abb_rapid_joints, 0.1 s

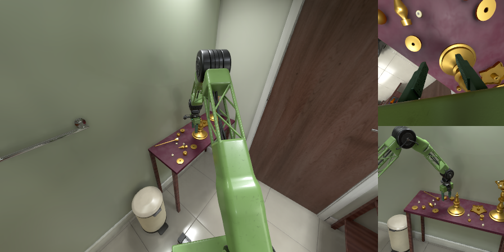R joints 0 47 94 -1 38 -100, 921 -2 816, 1 -1 -100, 98 17 1, 64. Torso joints 566. Base. Head -9 35. Camera 27 182 1504, 81 -12 -58, -15 -99 0
MoveAbsJ [0.0,46.7,94.4,-0.5,38.4,-99.6], vmax, fine, tool0;
g_MoveTo 63.9;
Set_torso [566.4];
Set_base [0.0,0.0,0.0];
Set_head [-8.6,35.5];

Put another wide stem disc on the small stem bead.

MoveAbsJ [-0.9,46.5,100.5,-0.5,32.6,-98.6], vmax, fine, tool0;
Set_base [-0.1,0.0,0.0];
Set_head [-8.5,35.5];
